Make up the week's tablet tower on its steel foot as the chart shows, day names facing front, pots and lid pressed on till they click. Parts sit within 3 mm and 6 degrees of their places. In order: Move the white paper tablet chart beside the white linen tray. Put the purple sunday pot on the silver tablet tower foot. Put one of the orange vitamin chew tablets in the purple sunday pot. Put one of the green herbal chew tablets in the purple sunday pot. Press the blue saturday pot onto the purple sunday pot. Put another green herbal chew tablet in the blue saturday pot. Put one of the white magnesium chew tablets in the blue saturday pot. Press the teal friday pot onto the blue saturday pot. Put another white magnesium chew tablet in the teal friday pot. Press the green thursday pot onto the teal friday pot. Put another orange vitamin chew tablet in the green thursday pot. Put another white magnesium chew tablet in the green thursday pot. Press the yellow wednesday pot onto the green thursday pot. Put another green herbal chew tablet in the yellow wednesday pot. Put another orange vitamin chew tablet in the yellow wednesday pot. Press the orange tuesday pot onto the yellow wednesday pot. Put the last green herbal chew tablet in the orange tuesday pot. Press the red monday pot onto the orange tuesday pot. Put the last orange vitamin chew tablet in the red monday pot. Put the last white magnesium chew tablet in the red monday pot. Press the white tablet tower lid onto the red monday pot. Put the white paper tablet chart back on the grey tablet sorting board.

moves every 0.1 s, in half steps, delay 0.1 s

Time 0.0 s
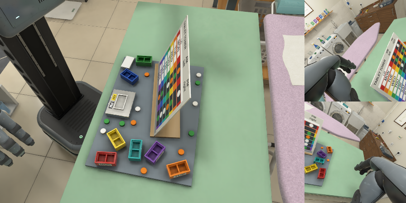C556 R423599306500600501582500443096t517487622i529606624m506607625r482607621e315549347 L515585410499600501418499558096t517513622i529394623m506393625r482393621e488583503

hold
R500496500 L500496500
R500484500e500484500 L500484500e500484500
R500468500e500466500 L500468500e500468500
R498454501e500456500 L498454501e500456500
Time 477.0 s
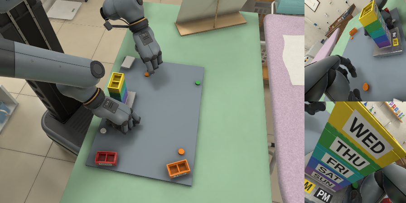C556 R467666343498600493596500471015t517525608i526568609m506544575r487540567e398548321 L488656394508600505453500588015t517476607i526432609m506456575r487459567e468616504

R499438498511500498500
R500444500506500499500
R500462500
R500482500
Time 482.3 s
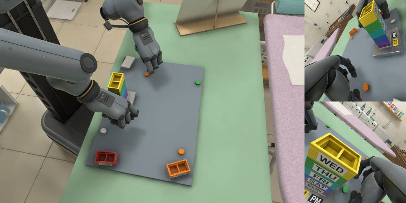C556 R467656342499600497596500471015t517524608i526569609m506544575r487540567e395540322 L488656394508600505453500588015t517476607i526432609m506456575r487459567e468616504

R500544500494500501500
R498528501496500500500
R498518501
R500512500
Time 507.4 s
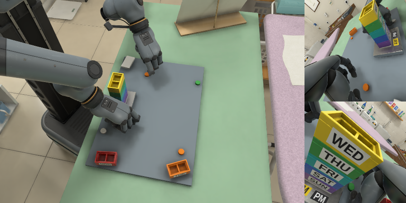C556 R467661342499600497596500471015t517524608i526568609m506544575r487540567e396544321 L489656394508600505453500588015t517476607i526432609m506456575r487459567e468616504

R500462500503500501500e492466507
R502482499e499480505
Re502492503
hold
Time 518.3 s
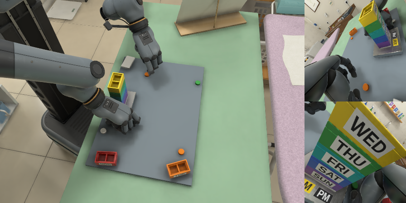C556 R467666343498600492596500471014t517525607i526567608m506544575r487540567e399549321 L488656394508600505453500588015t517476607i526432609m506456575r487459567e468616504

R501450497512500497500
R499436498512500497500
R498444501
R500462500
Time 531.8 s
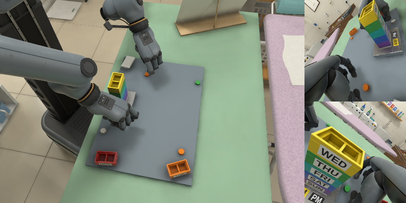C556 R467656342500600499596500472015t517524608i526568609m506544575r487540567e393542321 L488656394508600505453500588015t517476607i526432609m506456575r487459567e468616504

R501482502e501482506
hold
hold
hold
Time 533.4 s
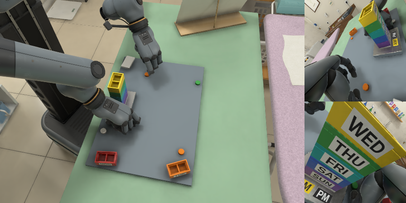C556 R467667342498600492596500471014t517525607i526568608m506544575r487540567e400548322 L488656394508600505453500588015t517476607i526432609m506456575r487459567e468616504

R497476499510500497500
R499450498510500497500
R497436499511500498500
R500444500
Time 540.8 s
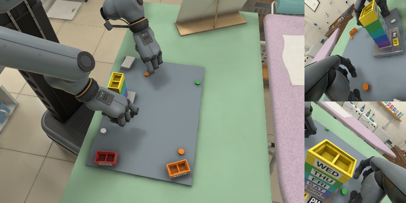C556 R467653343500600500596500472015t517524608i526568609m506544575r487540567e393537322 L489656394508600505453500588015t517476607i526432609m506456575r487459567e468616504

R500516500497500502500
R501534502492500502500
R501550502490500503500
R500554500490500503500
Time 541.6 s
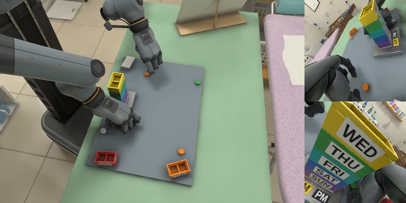C556 R467666342497600491596500471015t517524608i526568609m506544575r487540567e400547322 L488656394508600505453500588015t517476607i526432609m506456575r487459567e468616504

R498510501
hold
R498508501501500502500
hold
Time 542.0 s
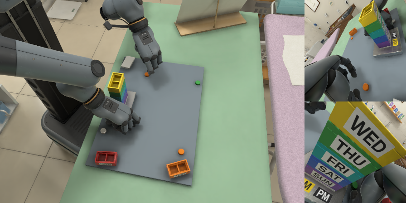C556 R467666342498600490596499472014t517525607i526568608m506544575r487540567e400548322 L488656394508600505453500588015t517476607i526432609m506456575r487459567e468616504

hold
R497492499506500499500
R497476499511500498500
R501452497512500497500
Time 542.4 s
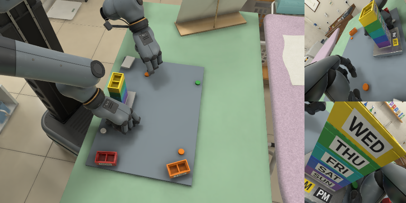C556 R467666343498600493596500471015t517525608i526568609m506544575r487540567e399547322 L488656394508600505453500588015t517476607i526432609m506456575r487459567e468616504

R499438498512500497500
R499444498e464468494
R500462500
R500482500
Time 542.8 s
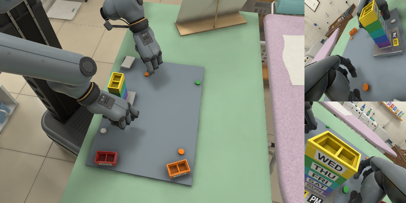C556 R467655342500600500596500471015t517524608i526568609m506544575r487540567e392540321 L488656394508600505453500588015t517476607i526432609m506456575r487459567e468616504

hold
hold
hold
R501516502496500500500
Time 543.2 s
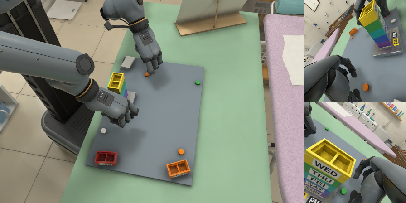C556 R467653342499600500596501471015t517524608i526568609m506544575r487540567e391538321 L489656394508600505453500588015t517476607i526432609m506456575r487459567e468616504

R501534502491500501500
R501550502489500502500
R501554502489500502500
R499544503492500502500
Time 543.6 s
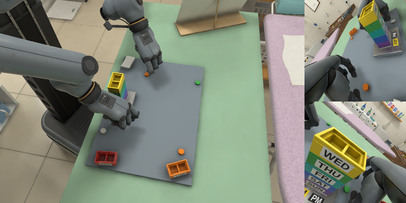C556 R467659342499600495596500471015t517524608i526568609m506544575r487540567e395544321 L488656394508600505453500588015t517476607i526432609m506456575r487459567e468616504

R499530503496500500500
R500520500
R500514500498500501500
hold
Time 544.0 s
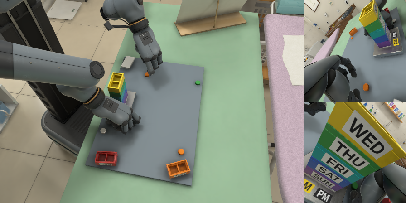C556 R467666343498600491596499472015t517525608i526568609m506544575r487540567e398550321 L488656394508600505453500588015t517476607i526432609m506456575r487459567e468616504

hold
hold
R497494499506500499500
R496476498512500497500
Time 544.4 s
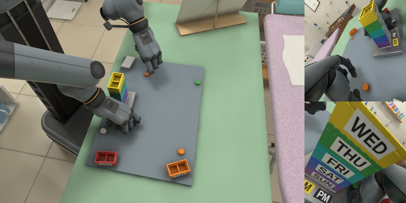C556 R467666343498600491596500471014t517525607i526568608m506544575r487540567e398550321 L488656394508600505453500588015t517476607i526432609m506456575r487459567e468616504

R498452497512500497500
R499436498511500498500
R500444500506500499500e481454504
R501464502e491468505
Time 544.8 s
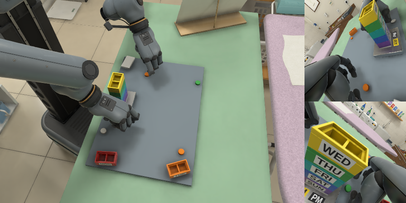C556 R467658342499600499596500471015t517524608i526568609m506544575r487540567e393543320 L488656394508600505453500588015t517476607i526432609m506456575r487459567e468616504

R501482502e498484504
hold
hold
hold
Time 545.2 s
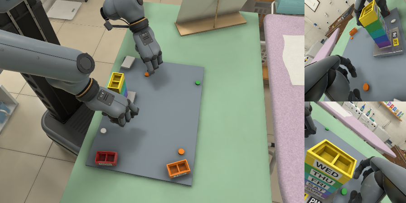C556 R467653343499600500596501471015t517524608i526568609m506544575r487540567e391538321 L489656394508600505453500588015t517476607i526432609m506456575r487459567e468616504

R500516500496500500500
R501534502492500502500
R501550502490500503500
R500554500489500502500
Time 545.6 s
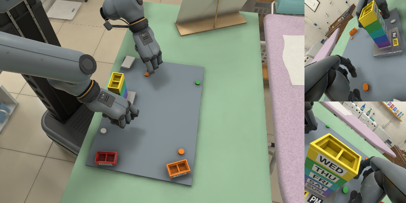C556 R467656343499600497596501471015t517524608i526568609m506544575r487540567e393541321 L488656394508600505453500588015t517476607i526432609m506456575r487459567e468616504

R498544501
R498530501496500500500
R500518500
R501514502
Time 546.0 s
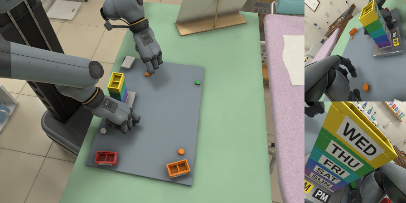C556 R467666342497600492596500471015t517524608i526568609m506544575r487540567e398549321 L488656394508600505453500588015t517476607i526432609m506456575r487459567e468616504

hold
hold
hold
R497494499504500500500
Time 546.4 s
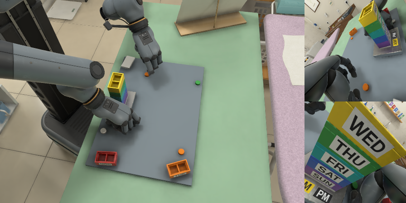C556 R467667342498600491596499471014t517525607i526567608m506544575r487540567e398550321 L488656394508600505453500588015t517476607i526432609m506456575r487459567e468616504

R497476499511500498500
R499450498512500497500
R499436498511500498500
R500446500506500499500
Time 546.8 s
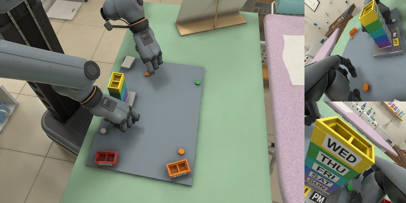C556 R467659342499600498596500471015t517524608i526568609m506544575r487540567e394545320 L489656394508600505453500588015t517476607i526432609m506456575r487459567e468616504

R501464502e491468505
R501482502e501480506
R500494500e498494501
hold
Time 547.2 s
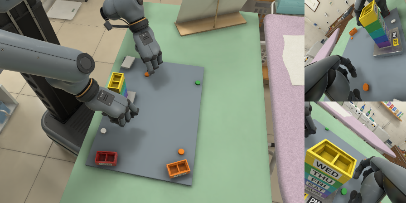C556 R467653343499600500596500471015t517524608i526568609m506544575r487540567e392538321 L488656394508600505453500588015t517476607i526432609m506456575r487459567e468616504

hold
R500516500496500500500
R501536502492500502500
R500550500490500503500
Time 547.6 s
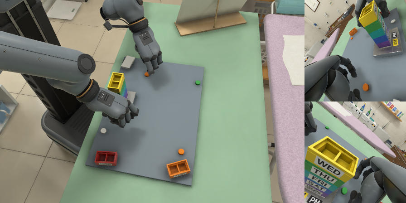C556 R467655343499600498596500471015t517524608i526568609m506544575r487540567e392539321 L488656394508600505453500588015t517476607i526432609m506456575r487459567e468616504

R500554500489500502500
R501544502491500501500
R499530503
R500518500497500499500
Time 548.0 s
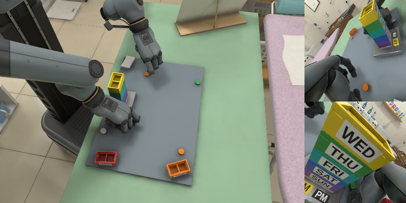C556 R467665342498600491596500471015t517524608i526568609m506544575r487540567e397548321 L488656394508600505453500588015t517476607i526432609m506456575r487459567e468616504

R498514501
hold
hold
hold
R499494498505500501500
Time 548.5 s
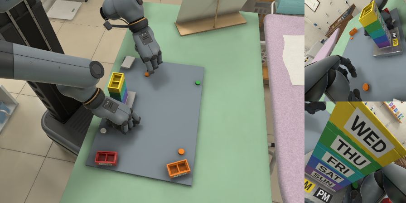C556 R467666343498600491596499471014t517525607i526568608m506544575r487540567e398550321 L488656394508600505453500588015t517476607i526432609m506456575r487459567e468616504

R498476497512500500500
R501450497512500497500e476456498
R500436500512500497500e472446500
R500444500e481454504
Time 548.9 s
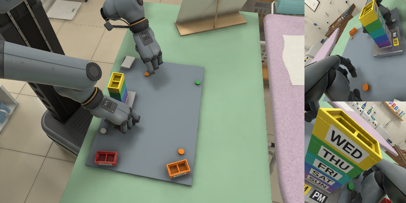C556 R467661342499600497596500471015t517524608i526568609m506544575r487540567e395545320 L489656394508600505453500588015t517476607i526432609m506456575r487459567e468616504

R500464500
R500484500
hold
hold
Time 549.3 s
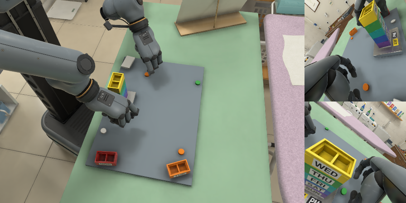C556 R467653342499600500596501471015t517524608i526568609m506544575r487540567e392538321 L488656394508600505453500588015t517476607i526432609m506456575r487459567e468616504

hold
R498516501496500500500
R499534503491500501500
R499548503489500502500
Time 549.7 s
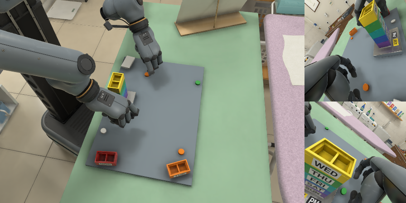C556 R467654342499600499596501471015t517524608i526568609m506544575r487540567e392539321 L488656394508600505453500588015t517476607i526432609m506456575r487459567e468616504

R501552502489500502500
R501542502492500502500
R498530501496500500500
R500518500497500499500
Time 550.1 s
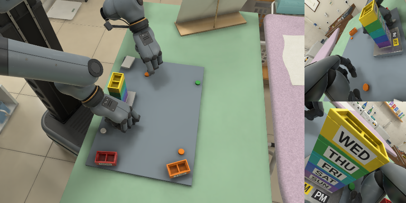C556 R467664343497600492596501471015t517524608i526568609m506544575r487540567e398547321 L489656394508600505453500588015t517476607i526432609m506456575r487459567e468616504

R498514501
hold
R498508501
hold
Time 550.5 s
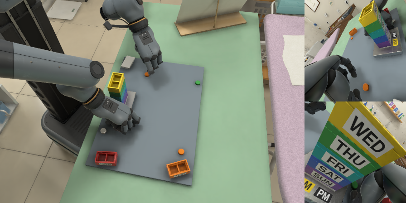C556 R467666343498600491596499471014t517525607i526568608m506544575r487540567e398549321 L488656394508600505453500588015t517476607i526432609m506456575r487459567e468616504

hold
R497492499504500500500
R499474498511500498500
R501452497512500497500
R499438498511500498500e475448501
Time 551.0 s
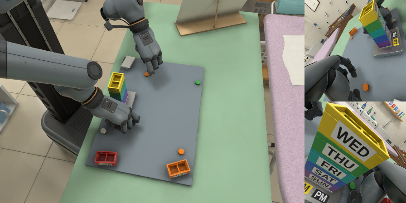C556 R467663342499600496596500471015t517524608i526568609m506544575r487540567e396547321 L489656394508600505453500588015t517476607i526432609m506456575r487459567e468616504

R498446501506500499500e481454504
R501462502e489468504
R500482500
hold
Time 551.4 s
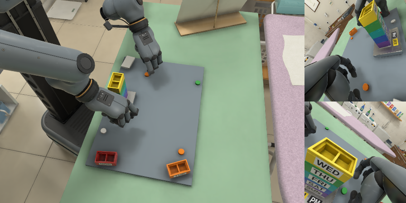C556 R467653343500600499596500471015t517524608i526568609m506544575r487540567e392538321 L488656394508600505453500588015t517476607i526432609m506456575r487459567e468616504

hold
hold
R501516502496500500500
R501536502492500502500
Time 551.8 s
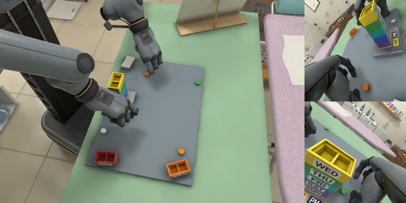C556 R467653342499600499596500471015t517524608i526568609m506544575r487540567e392538321 L488656394508600505453500588015t517476607i526432609m506456575r487459567e468616504

R501550502490500503500
R501554502491500501500
R501544502493500500500
R498530501496500500500
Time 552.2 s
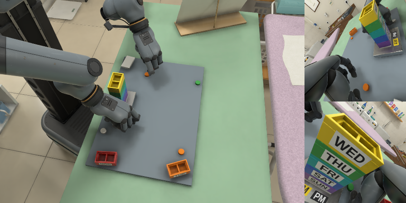C556 R467664343498600493596500471015t517524608i526568609m506544575r487540567e397545321 L489656394508600505453500588015t517476607i526432609m506456575r487459567e468616504

R500518500
R498512501
R498510501
hold
